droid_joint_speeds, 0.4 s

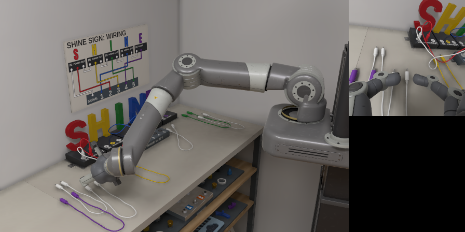R joints 0 84 58 85 88 -110 63, 728 234 72, 67 -47 -57, -46 -87 18, 23, tips 0 -24 158, 30 124 157, 0 22 160, -30 125 157. Torso joints 879. Base. Camera 57 1248 804, 31 -86 -40, -94 -34 -1

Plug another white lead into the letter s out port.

[-0.01, 0.09, -0.12, 0.03, -0.11, 0.08, 0.09, 0.85, 0.000, 0.000, 0.000, 0.000, 0.000, 0.000, 0.000, 0.000, 0.000, 0.000, 0.000, 0.000, 0.000, 0.000, 0.000, 0.000]
